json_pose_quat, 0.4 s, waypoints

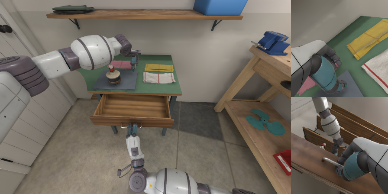R 559 94 666, 96 15 -23, 23 3 97, 0, tips 22 55 151, 30 66 155, 5 57 150. L 1009 115 806, 9 -1 -100, -98 16 -9, 50, tips 21 -23 153, 30 -93 155, 6 -93 155. Base. Head 2 46. Camera 257 3 1239, 69 2 -72, 3 -100 0
{"right": {"position": [0.559, 0.094, 0.666], "rotation": [0.401, 0.511, 0.596, 0.472], "gripper": 0.000, "thumb": [0.022, 0.055, 0.151], "index": [0.030, 0.066, 0.155], "middle": [0.005, 0.057, 0.150]}, "left": {"position": [1.009, 0.115, 0.806], "rotation": [0.029, -0.648, 0.761, -0.032], "gripper": 0.050, "thumb": [0.021, -0.023, 0.153], "index": [0.030, -0.093, 0.155], "middle": [0.006, -0.093, 0.155]}, "base": [0.000, 0.000, 0.000], "head": [0.035, 0.802]}

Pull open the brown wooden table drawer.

{"right": {"position": [0.549, 0.094, 0.667], "rotation": [0.402, 0.508, 0.599, 0.471], "thumb": [0.026, 0.093, 0.130], "index": [0.028, 0.028, 0.134], "middle": [0.008, 0.049, 0.146]}, "left": {"position": [1.008, 0.114, 0.807], "rotation": [0.030, -0.648, 0.761, -0.032], "middle": [0.006, -0.094, 0.154]}}
